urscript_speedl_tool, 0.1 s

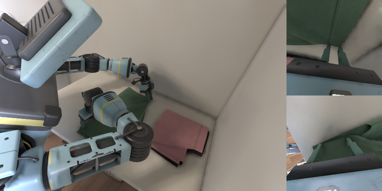R -209 645 566, -21 96 16, 59 0 81, 75. L 128 646 805, 36 91 -21, 50 1 87, 24. Base. Camera 1509, 8 61 79, 99 -13 0

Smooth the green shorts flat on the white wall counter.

speedl(in_tool([0.040, -0.025, 0.011, 0.00, 0.00, 0.00]), a=5) # right
rq_move(82) # right
speedl(in_tool([-0.046, -0.005, 0.019, 0.00, 0.00, 0.00]), a=5) # left
rq_move(200) # left
set_base([0.000, 0.000, 0.00])
